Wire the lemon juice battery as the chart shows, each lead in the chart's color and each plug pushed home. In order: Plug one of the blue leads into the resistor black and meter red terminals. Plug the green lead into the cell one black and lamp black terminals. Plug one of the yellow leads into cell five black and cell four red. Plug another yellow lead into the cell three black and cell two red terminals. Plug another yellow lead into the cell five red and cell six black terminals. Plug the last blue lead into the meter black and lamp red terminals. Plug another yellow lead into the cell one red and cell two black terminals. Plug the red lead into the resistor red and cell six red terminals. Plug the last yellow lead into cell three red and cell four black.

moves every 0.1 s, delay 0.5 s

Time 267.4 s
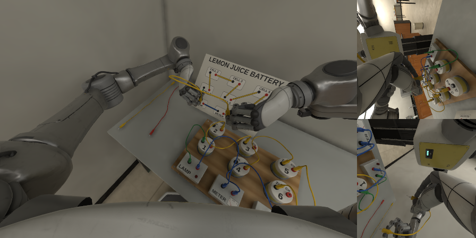C554 R537579312432554549441499419000t518540623i519560624m507548568r489546560e649524260 L525598345573556462547498588000t518461622i519439623m507451568r488454560e434576336

R497541500500505499500t500513494 Lt501488495
R498536499500503499500t500513494 Lt501488495
R499530500t500513494 Lt501488495
R499525499t500513494 Lt501488495
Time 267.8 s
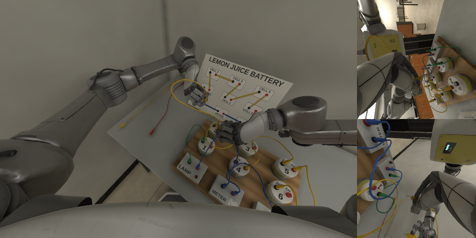C554 R535601313439555557432499427000t518541623i519560624m507548568r489546560e650534266 L528597344573556460548500588000t518461622i519439623m507451568r488454560e439574336

R499517499t499511495i502490495 Lt501488495
R499510499t501508497i502493497 Lt501488495
R499504499t501507497i501494497 Lt501488495
Rt501507497 Lt501488495i502509496
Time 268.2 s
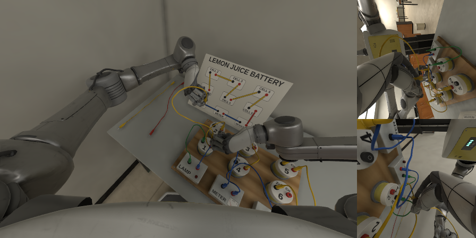C554 R535619314442556560428500431000t518541623i519560624m507548568r489546560e650549269 L528597344573556460548500588000t518461622i519439623m507451568r488454560e438574336

Rt501507497 Lt501488495
Rt501507497 Lt501488495
Lt500488495
Lt500488495
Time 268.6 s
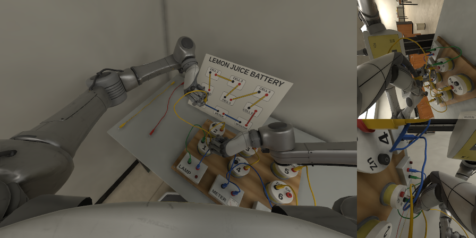C554 R535626314443556560428500431000t518541623i520561624m507548568r489546560e649556269 L528597344573556460548500588000t518461622i519439623m507451568r488454560e438574336

R498499499 Lt500488495
L498499498t500488495
Lt501488495
Lt501488495
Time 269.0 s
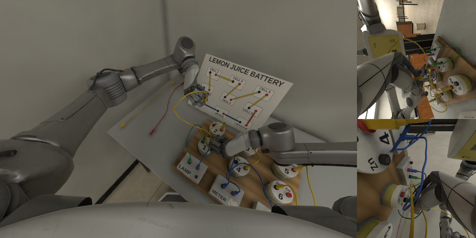C554 R535626314443556560428500431000t518540623i519561624m507548568r489546560e649557269 L528597344573556460548500588000t518460622i520438623m507451568r488454560e438574336

Lt501488495
Lt501488495
Lt501488495
Lt501488495
R499501500 Lt501488495
R499503501 Lt501488495
R499504500 Lt501488495
R499504499 Lt501488495
R500504498 Lt501488495
R500504498 Lt501488495
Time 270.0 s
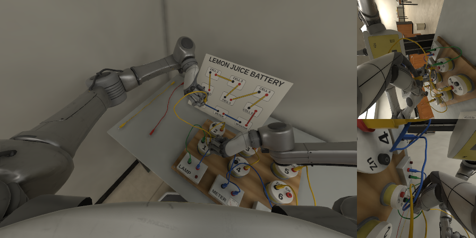C554 R535626314443556560428500431000t518540623i519561624m507548568r489546560e649557270 L527597344573556460548500588000t518460622i520438623m507451568r488454560e438574336

R500502498 Lt501488495
R500501498 Lt501488495
R502500496 Lt501488495
R503501494t501507497 Lt501488495
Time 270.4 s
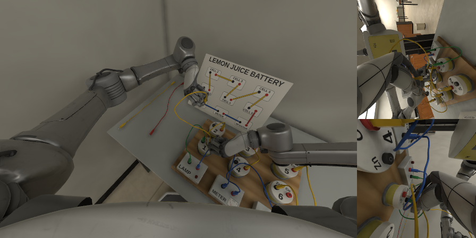C554 R535628314443556560428500431000t518540623i519561624m507548568r489546560e649558270 L527597344573556460548500588000t518460622i520438623m507451568r488454560e438574336

R503502495t501509497i502492497 Lt501488495
R501503497t501510496i502491496 L499499499t501488495
R500504499t501512496i502489495 Lt501488495
R499505499t502513495i502488494 Lt501488495
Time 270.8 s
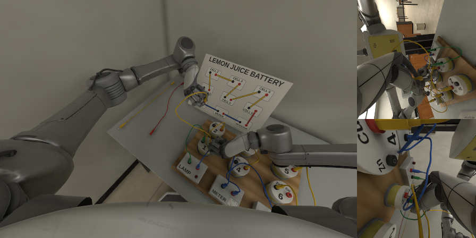C554 R535629314443556560428500431000t518540623i519561624m507548568r489546560e649559269 L527597344573556460548500588000t518460622i520438623m507451568r488454560e438574336

R499503499t501514494i502486493 Lt501488495
Rt501515494 Lt501488495
R499501499t501515494 Lt501488495
Rt502515494 Lt501488495i501509497
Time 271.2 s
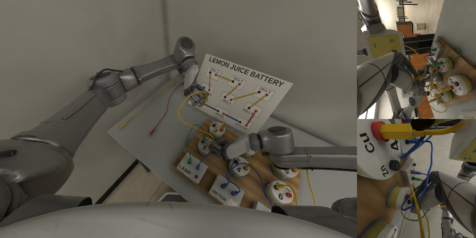C554 R536630312443556560428500431000t518540623i520561624m507548568r489546560e650559267 L527597344573556460548500588000t518460622i520438623m507451568r488454560e438574337

Rt502515494 Lt501488495
R499500499t501512495i502489494m500500501r500500501 Lt501488495
R499499499t500504497i501497497m500498504r500498505
Rt500497499i500504499m500497508r500500507
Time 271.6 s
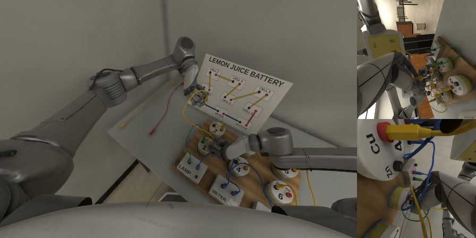C554 R536631313443556560428500431000t518540623i519561624m507548568r489546560e650560267 L527597344573556460548500588000t518460622i520438623m507451568r488454560e438574337

Rt499495499i499506499m500499507r500498509
R499494499t499494500i499506500r500499506
R498488499t499496500m500500502
R498485500t500499500i500501500m500500502
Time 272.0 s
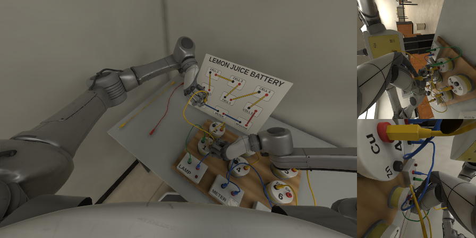C554 R537631313443556560428500431000t518540623i519561624m507548568r489546561e650560267 L527597344573556460548500588000t518460622i519438624m507451568r488454560e438574337

R497485500m500501504
R496489500
R497495501t500503499i500497499m500501501
R498498501t500501500i500499500m500500501
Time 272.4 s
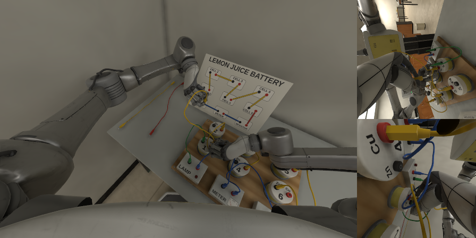C554 R536630312443556560428500431004t517536622i518566623m507546576r489544570e650559267 L527597344573556460548500588000t518460622i519438624m507451568r488454560e438574336

Rt500501500
Rt500504499i500496499m500500499r500500499
Rt500501501i500499501m499500500r500500501
Rt500503501i500496501
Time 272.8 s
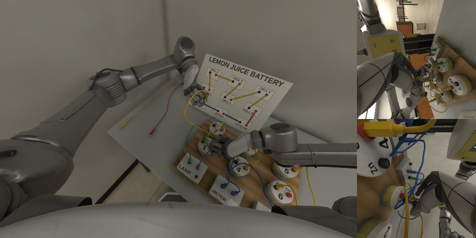C554 R536625313443556560428500431006t517535622i518567623m507547580r489544571e650555268 L527597344573556460548500588000t518460622i519438624m507451568r488454560e438574336

Rt500503501i500497501
Rt501505500i501495500
Rt501505500i501494500
Rt500502500 Lt501489495i501510495
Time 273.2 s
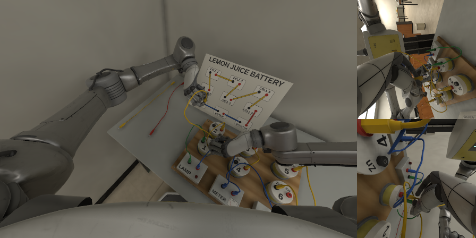C554 R535625313443556560428500431004t517537622i518566623m507547580r489544571e650555268 L527597344573556460548500588000t518460622i519438624m507451568r488454560e438574336

R499500499t500503499i500497499
R499503499t501508497i501493496m500500499r500500498
R499505499t502511496i502490495m501500496r500500497 Lt501489495
R499506499t501512495i502489494r500500497 Lt501489496
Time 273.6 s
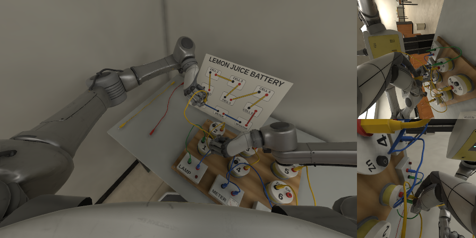C554 R535625313443556560428500431000t518541623i519561624m506547580r489544572e650555268 L527597344573556460548500588000t518460622i519438624m507451568r488454560e438574336

R498508500t501512496m500500497r500500497 Lt501489496
R498508500t501512496m500500497r500500497 Lt501489496
R498508500t501512496m500500497r500500497 Lt501489495
R498509500 Lt501489495
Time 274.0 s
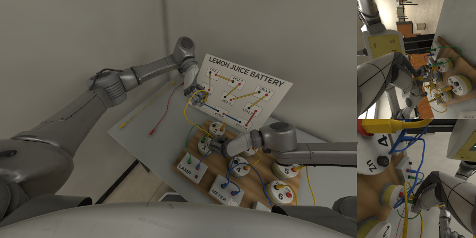C554 R535625313443556560428500431000t518542623i519560624m506547579r489544571e650556269 L527597344573556460548500588000t518460621i519438623m507451568r488454560e438574337

R498510500t501512496m500500497r500501497 Lt501489495
Lt501489496
Rt502513496m500500497r500501497 Lt501489496
R499509501 Lt501489496
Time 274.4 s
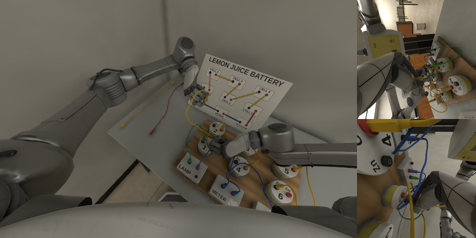C554 R535627314442556560428500431000t518542622i519559623m507547574r489544567e650557269 L527597344573556460548500588000t518460621i519438623m507451568r488454560e438574337

Rt502513496m500501498r500501497 Lt501489495
Rt501512497i501492497r500501499 Lt501489495
Rt500506498i500497499m500500502r500499502 Lt501489495
R500507500t499497500i499506501m500499504r500499506 Lt501489496
R500505500t499492500i499511501m499499509r500500507 Lt501489496
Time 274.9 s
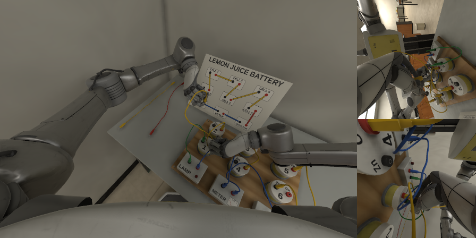C554 R535627314442555560428500431000t518541622i519558622m507547571r489545563e650558270 L527597344573556460548500588000t518460621i519438623m507451568r488454560e438574337

R500502500t498491500i498511501r500499506 L500500499t501489496
R499496499t499493500i499508500r500499505e500497501 L505503497t501489495
R500492496t500497500i500502500m500500503e502492498 L511509495500499500500t501489495
R503489493t500500501m500501502e504489493 L520519493501498500500t501489495
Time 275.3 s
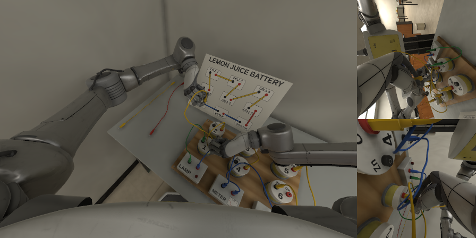C554 R535627314442556560428500431000t518541622i519558623m507547569r489546562e649558270 L528597344573556460548500588000t518460621i519438623m507451568r488454560e438574337

R508486490t500501500e505484488 L527526492501498500500t501489496i502510495
R513482489e506479484 L530529492500498500500t501489496
R517478492e506473480 L527528493500498500500t501489496e525506495
R522477502e504469482 L517528495t501489496e517502497
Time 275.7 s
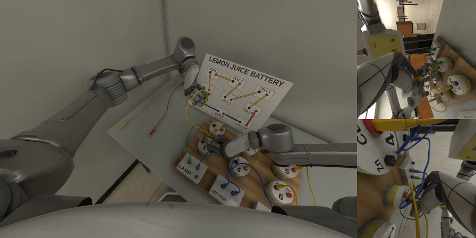C554 R535628313443556560428500431011t517532622i518570623m506546578r489544570e649557269 L528598344573556460548500588000t518460621i519438623m507451568r488454560e439574336

R526476513 L507526498t501489496
R529475522500499500500 L501525499t501489496
R531475526 L499522499t501489495
R533475528500499500500 L499515499t501489495
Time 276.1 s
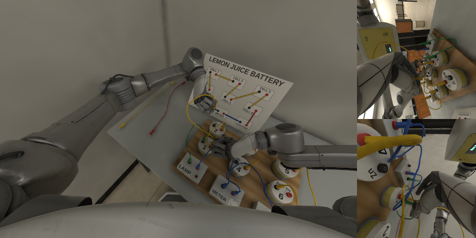C554 R539622310443556560427500431011t517531622i518570624m506547580r489544571e651550264 L539608341574556462546500589000t518460621i519438623m507451568r488454560e448579335

R532476527500499500500 L499509498t501489496
R531476526 Lt501489496
R527479524501499500500 Lt501489496
R519484517 Lt501489496
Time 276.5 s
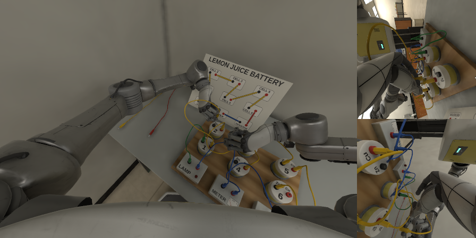C554 R550612315443556560428500431011t517532622i518570624m506547580r489544571e652537257 L545620340574556462545501589000t518460621i519438623m507451568r488454560e453582333

R511490510500500500500 L499499499t501489496
Lt501489496
R500499500 Lt501489495
Lt501489495
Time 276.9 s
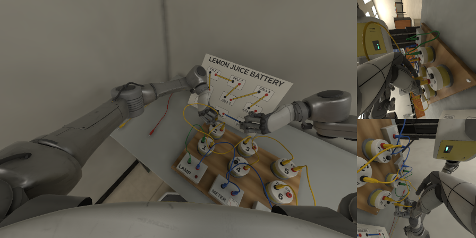C554 R564601327441556559429500430011t517532622i518570624m506547580r489544571e652531253 L545625340574556463545500589000t518460621i519438623m507451568r488454560e454584332

R499499499 Lt501489496
Lt500489496
L501501497t500489496
L503502495t500489496
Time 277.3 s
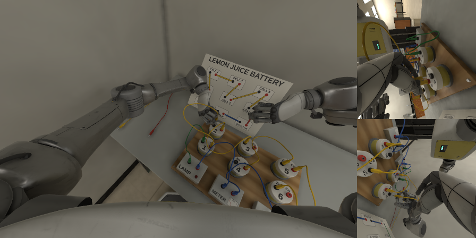C554 R570597332441556558430499429011t517532622i518570624m506547580r489544571e651529253 L545625340574556463545500589000t518460621i519438623m507451568r488454560e454584332

L502501495t500489496
L501500497t500489496
L499501498t500489495
L498503499t500489495
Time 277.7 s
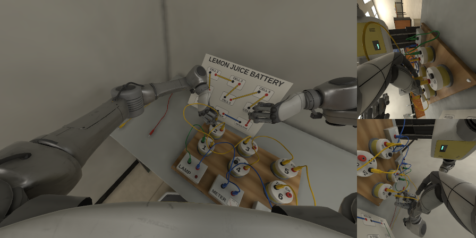C554 R571597332441556558429500429011t517532622i518570624m506547580r489544571e652529253 L545625340574556463545500589000t518460621i519438623m507451568r488454560e454584332

L498503499t500489496
L499503499t500489496
L499504499t500489496
L498504500t500489496
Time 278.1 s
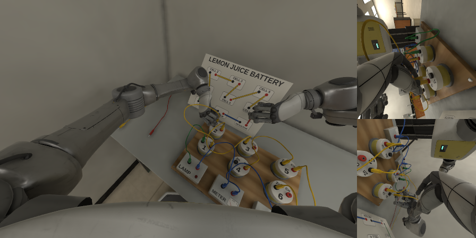C554 R571597332441556558429500429011t517532622i518570624m506547580r489544571e651529253 L546626339574556463545500589000t518460622i519438623m507451568r488454560e455584332

L497503500t500489496
L497502500t500489496
L497502501t500489496
L498502501t500489496
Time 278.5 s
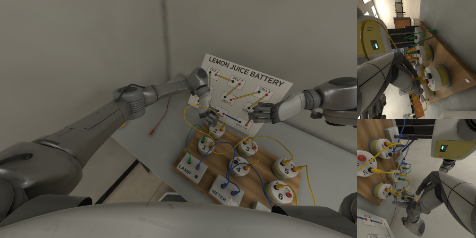C554 R571597332441556558429500429011t517532622i518570624m506547580r489544571e652529253 L546627339574556463545500589000t518460621i519438623m507451568r488454560e455585331

Lt500489496
Lt500488496
Lt500488496
L498500499t500488495
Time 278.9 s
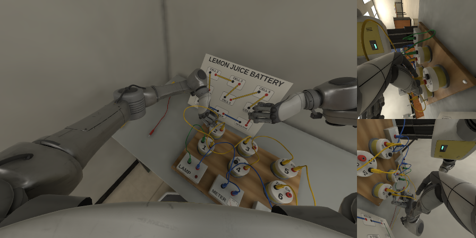C554 R571597332441556558429500429011t517532622i518570624m506547580r489544571e652529253 L546629340574556463545500589000t518460621i519438623m507451568r488454560e455586331

Lt501484493i503514493m500500501r500500501
L499500499t502475487i505523486
Lt503472485i505525483
L499502499t503472486i505527482
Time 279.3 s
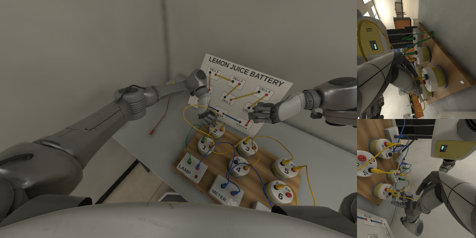C554 R571597332441556558429500429011t517532622i518570624m506547580r489544571e652529253 L545629340574556463545500589000t518460622i519438623m507451568r488454560e456586331

L499504499t503475488i505524485m500500499r500500499
L499506499t502478491i504521488
L500507499t503476488i505524485
L500507498t503473486i506526483
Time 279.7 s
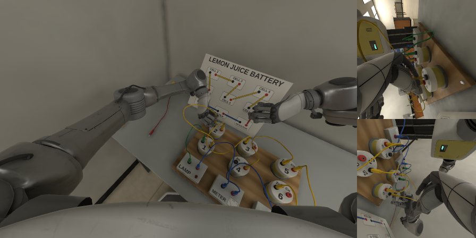C554 R571597332441556558429500429011t517532622i518570624m506547580r489544571e652529254 L545629340574556463545500589000t518460621i520438623m507451568r488454561e456586331

L500507498t503472486
L500508499t503472487
L500509499t503473487
L500509498t503473487
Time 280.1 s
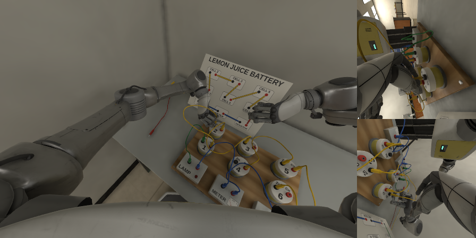C554 R571597332441556558429500429011t517532622i518570624m506547580r489544571e652529254 L545631341574556463545500589000t518460621i519439623m507451568r488454560e456586331

Lt503473487
Lt503473487
Lt503473487
R499498500 Lt502482493i504518490
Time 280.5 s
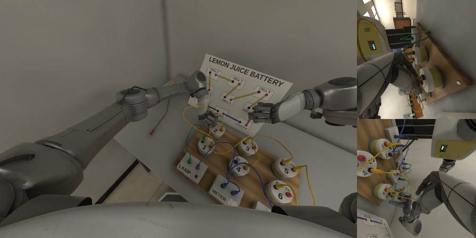C554 R571597332441556558429500429011t517532622i518570624m506547580r489544571e652530254 L546632341574556462545500589000t518459621i519439622m507451568r488454560e457587331

R499494500 L499506499t500496499i501505498
R499488500 L499505499t500501500i500500501
R499480499 L499503499i500500499
R499476499 L498498499t500501500i500500499
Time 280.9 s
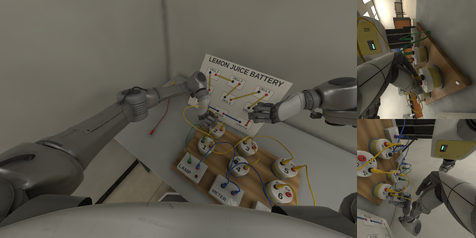C554 R571597333441556558429500429011t517532622i518570624m506547580r489544571e652530254 L546632341574556463545500589000t518459620i519439622m507451568r488454560e458587331

R499480498 L497495499t500501500
R498487498 L494492500t500504500i500498499
R498494499 L489487503t500504500i500497499
L483482507
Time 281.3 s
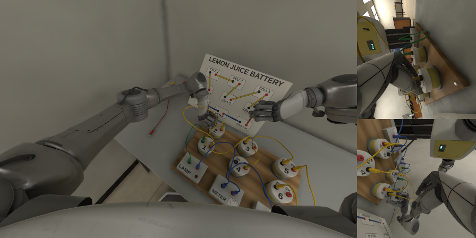C554 R571594332441556558429500429011t517532622i518570624m506547580r489544571e651529253 L546634341574556463545500589000t518461620i519437624m507451568r488454560e458587330

L477479512t500502501i500497501m500501505r500502504
L473478516t499502501i499498501m500502508r501503507
L470478521i499498501m500501509r501503507
L469478522t500502501m500500507r501501506
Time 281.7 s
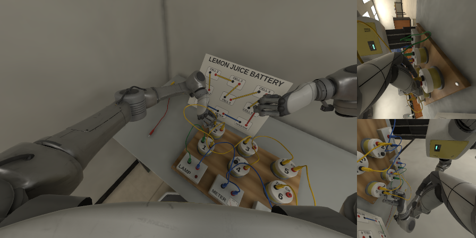C554 R570587332441556558429500429011t517532622i518570624m506547580r489544571e651526250 L544631341574556463545500589004t518463620i519435622m507451568r488454560e456587331

L471473519r500500505
R499499499 L475466514
L481456507m499500501
L484450502
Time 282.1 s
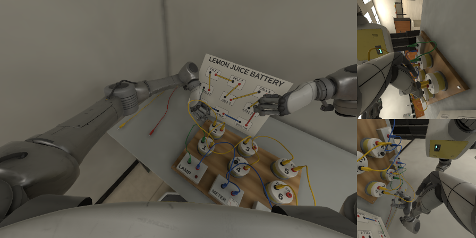C554 R571587332441556558429500429011t517532622i518570624m506547580r489544571e651526250 L534623347574556463545500589007t517466621i518432623m507453574r489456565e448582333

L486449499m500500501
L488453498m500500501
L491466498
L494479499
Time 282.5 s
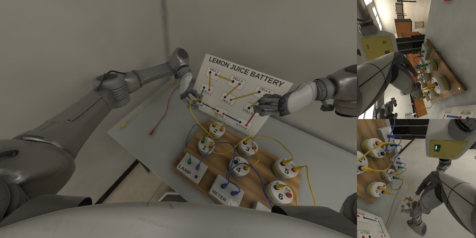C554 R571587332441556558429500429011t517532622i518570624m506547580r489544571e651526250 L523610355574556463545500589009t517468622i518431623m507453579r489457571e441575336

L497490499
hold
hold
hold
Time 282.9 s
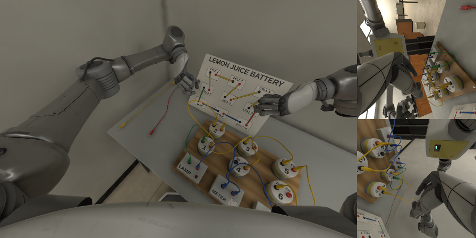C554 R571587332441556558429500429011t517532622i518570624m506547580r489544571e651526250 L518590356574556463545500589009t517468622i518431623m507453580r489457571e434566338

hold
B498500496
B492499484
B483499467
